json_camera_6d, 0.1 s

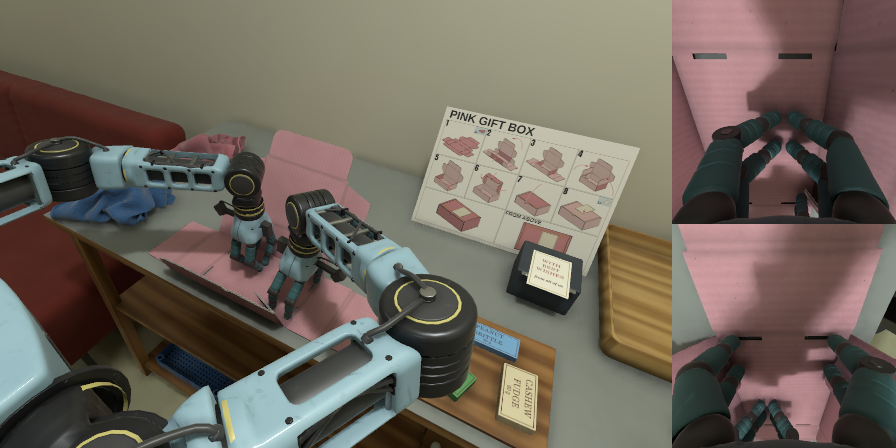R -82 136 768, -19 71 68, -48 54 -69, 91, tips 19 -54 131, 19 54 131, -19 54 131, -19 -54 131. L -178 80 833, -5 77 63, 48 -53 69, 5, tips 18 10 131, 19 -10 131, -19 -10 131, -19 10 131. Base. Camera 614, 5 -78 -63
{"right": {"position": [-0.082, 0.136, 0.768], "rotation": [0.858, 0.454, -0.240, -0.479, 0.537, -0.695], "gripper": 0.091, "thumb": [0.019, -0.054, 0.131], "index": [0.019, 0.054, 0.131], "middle": [-0.019, 0.054, 0.131], "ring": [-0.019, -0.054, 0.131]}, "left": {"position": [-0.178, 0.080, 0.833], "rotation": [-0.873, -0.339, 0.350, 0.485, -0.534, 0.692], "gripper": 0.005, "thumb": [0.018, 0.010, 0.131], "index": [0.019, -0.010, 0.131], "middle": [-0.019, -0.010, 0.131], "ring": [-0.019, 0.010, 0.131]}, "base": [0.000, 0.000, 0.000]}

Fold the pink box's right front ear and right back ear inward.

{"right": {"position": [-0.051, 0.147, 0.757], "rotation": [0.858, 0.454, -0.240, -0.478, 0.536, -0.696], "gripper": 0.091, "thumb": [0.019, -0.054, 0.131], "index": [0.019, 0.054, 0.131], "middle": [-0.019, 0.055, 0.130], "ring": [-0.019, -0.055, 0.131]}, "left": {"position": [-0.179, 0.087, 0.838], "rotation": [-0.874, -0.338, 0.349, 0.484, -0.533, 0.694], "gripper": 0.012, "thumb": [0.018, 0.012, 0.132], "index": [0.019, -0.017, 0.133], "middle": [-0.019, -0.013, 0.132], "ring": [-0.019, 0.011, 0.131]}, "base": [0.000, 0.000, 0.000]}
